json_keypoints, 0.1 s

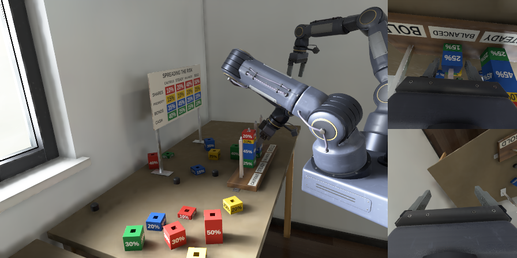R 578 -330 324, 17 2 -99, -11 99 0, 110. L 455 85 70, 49 28 -82, -50 87 0, 63. Base. Camera -318 910 493, 80 -52 -29, -56 -83 -6
{"right": {"points": [557.5, -332.3, 442.5, 585.5, -394.8, 324.5, 570.7, -265.7, 324.2]}, "left": {"points": [396.2, 51.4, 168.5, 434.3, 121.3, 69.5, 475.8, 48.9, 69.6]}, "base": [0.0, 0.0, 0.000]}

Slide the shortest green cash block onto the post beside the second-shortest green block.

{"right": {"points": [557.4, -332.2, 442.5, 585.4, -394.9, 324.6, 570.6, -265.7, 324.0]}, "left": {"points": [396.9, 51.7, 176.5, 434.9, 121.5, 77.3, 476.5, 49.1, 77.5]}}
